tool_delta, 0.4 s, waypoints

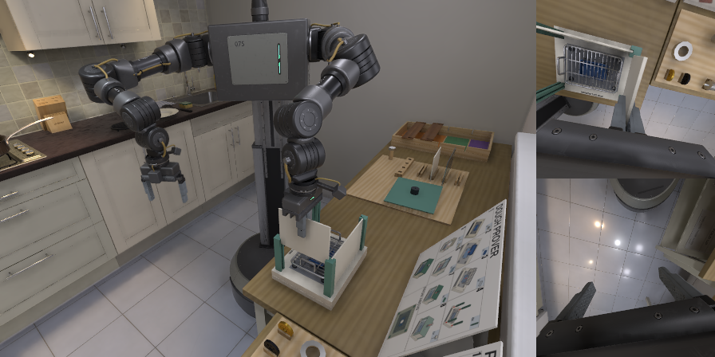R -360 477 800, 0 100 0, 98 0 -18, 110. L 62 459 572, 0 100 1, -61 1 -79, 3. Base. Camera 1413, -3 47 88, 100 6 0

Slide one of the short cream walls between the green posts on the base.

R500500500 L500501567500500500497 B500500500
